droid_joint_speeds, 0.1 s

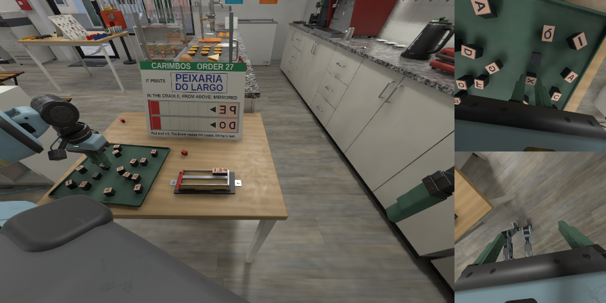R joints 138 52 -80 123 -68 104 -106, 400 -220 214, 0 0 -100, 0 -100 0, 110. L joints -24 76 57 109 83 -93 -156, 349 573 30, 0 1 -100, -28 96 0, 19. Torso joints 337. Base. Camera 211 33 439, 64 29 -71, 41 -91 0

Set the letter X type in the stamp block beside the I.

[0.00, 0.00, 0.00, 0.00, 0.00, 0.00, 0.00, 0.00, 0.05, 0.00, 0.08, 0.01, 0.03, -0.13, 0.00, 0.88, 0.000, 0.000, 0.000, 0.00]
